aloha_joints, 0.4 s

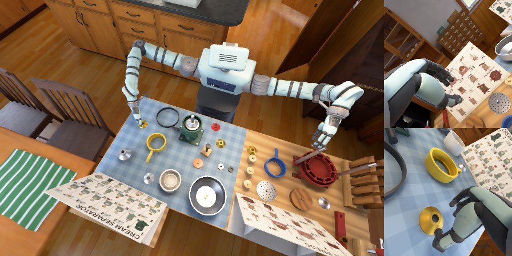R joints 99 111 -84 109 126 -47 -4, 552 -395 40, 0 0 -100, 86 50 0, 35, tips 12 7 95, 12 71 95, 5 36 62. L joints 135 113 -67 95 126 -91 40, 537 443 360, 33 -3 -94, -94 7 -34, 28, tips 13 -19 105, 20 -60 105, 6 -60 106. Torso joints 62. Base. Camera 962 53 970, -45 -13 -88, -33 94 3
[2.355, 1.968, -1.161, 1.658, 2.198, -1.594, 0.697, 0.35, 0.013, -0.019, 0.105, 0.020, -0.060, 0.105, 0.006, -0.060, 0.106, 1.728, 1.945, -1.464, 1.909, 2.196, -0.826, -0.068, 0.43, 0.012, 0.007, 0.095, 0.012, 0.071, 0.095, 0.005, 0.036, 0.062, 0.062, 0.000, 0.000, 0.000]

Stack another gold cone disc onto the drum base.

[2.356, 1.968, -1.161, 1.658, 2.198, -1.594, 0.697, 0.35, 0.013, -0.019, 0.105, 0.020, -0.060, 0.105, 0.006, -0.060, 0.106, 1.677, 1.921, -1.492, 1.910, 2.153, -0.733, -0.104, 0.43, 0.012, 0.007, 0.093, 0.012, 0.072, 0.094, 0.005, 0.036, 0.062, 0.062, 0.000, 0.000, 0.000]
